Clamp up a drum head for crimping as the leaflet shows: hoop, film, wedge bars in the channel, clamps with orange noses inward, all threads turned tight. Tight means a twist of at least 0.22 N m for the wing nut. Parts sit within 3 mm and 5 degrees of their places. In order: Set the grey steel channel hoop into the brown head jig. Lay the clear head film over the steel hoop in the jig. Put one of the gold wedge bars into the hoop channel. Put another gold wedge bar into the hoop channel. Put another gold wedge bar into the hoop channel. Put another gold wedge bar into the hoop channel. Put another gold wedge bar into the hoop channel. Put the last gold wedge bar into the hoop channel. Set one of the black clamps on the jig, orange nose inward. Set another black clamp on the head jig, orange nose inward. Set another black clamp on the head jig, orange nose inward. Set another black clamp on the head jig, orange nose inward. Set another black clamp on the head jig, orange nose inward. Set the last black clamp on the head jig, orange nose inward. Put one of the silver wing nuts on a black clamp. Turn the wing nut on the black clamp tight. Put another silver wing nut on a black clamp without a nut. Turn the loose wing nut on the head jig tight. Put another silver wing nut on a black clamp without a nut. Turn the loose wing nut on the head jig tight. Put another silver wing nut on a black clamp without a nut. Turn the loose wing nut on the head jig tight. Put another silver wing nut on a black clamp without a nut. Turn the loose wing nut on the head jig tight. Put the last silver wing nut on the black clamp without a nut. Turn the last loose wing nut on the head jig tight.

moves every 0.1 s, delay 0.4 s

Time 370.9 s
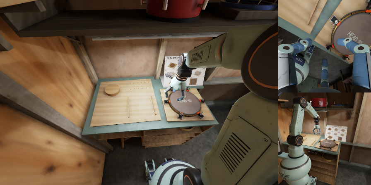C550 R561622349500600500599500515069t500457647i537521647m463521647e557514274 E495550

hold
hold
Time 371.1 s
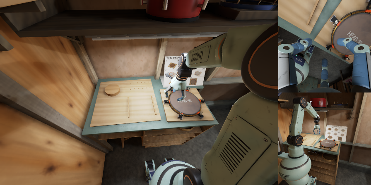C550 R561622349500600500599500515069t500457647i537521647m463521647e557514274 E495550

done
